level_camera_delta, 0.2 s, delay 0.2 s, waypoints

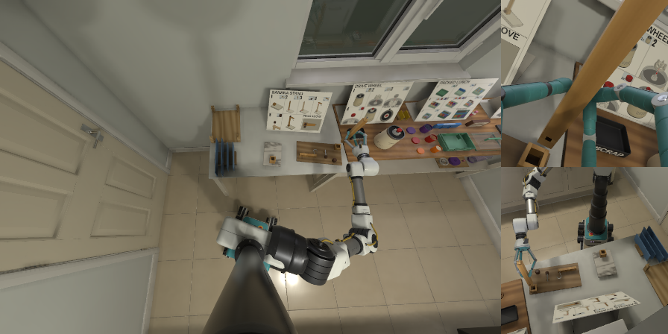R 648 924 590, 9 31 95, 99 1 -10, 16, tips 0 -21 199, 4 10 196, -5 10 196. Base. Camera 1139, -1 93 36, 100 1 0

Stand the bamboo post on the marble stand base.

R500490500499500500485t500525492i488486493m513486493 B500500500
